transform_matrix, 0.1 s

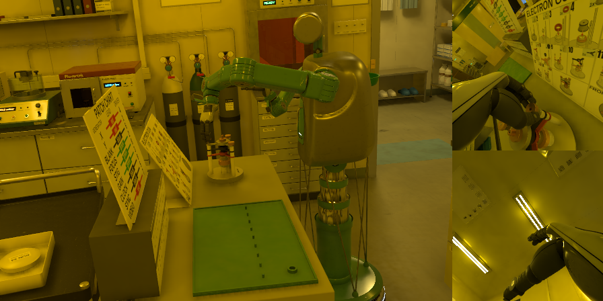R 377 -251 347, 93 0 36, -36 0 93, 96, tips 15 -12 123, 21 106 124, 4 106 125. L 518 181 178, 0 0 -100, -1 -100 0, 16, tips 16 -30 124, 24 -59 126, 7 -62 125. Base. Camera 211 1930 702, 13 -94 -31, -99 -11 -8
right matrix: 0.000 -0.364 0.931 0.377 1.000 0.000 0.000 -0.251 -0.001 0.931 0.364 0.347; gripper: 0.096; thumb: 0.015 -0.012 0.123; index: 0.021 0.106 0.124; middle: 0.004 0.106 0.125
left matrix: 1.000 -0.005 0.003 0.518 -0.005 -1.000 0.000 0.181 0.003 0.000 -1.000 0.178; gripper: 0.016; thumb: 0.016 -0.030 0.124; index: 0.024 -0.059 0.126; middle: 0.007 -0.062 0.125
base: 0.000 0.000 0.000

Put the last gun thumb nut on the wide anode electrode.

left matrix: 1.000 -0.005 0.004 0.518 -0.005 -1.000 0.000 0.181 0.004 0.000 -1.000 0.174; gripper: 0.001; thumb: 0.017 -0.042 0.121; index: 0.023 -0.053 0.124; middle: 0.006 -0.057 0.123
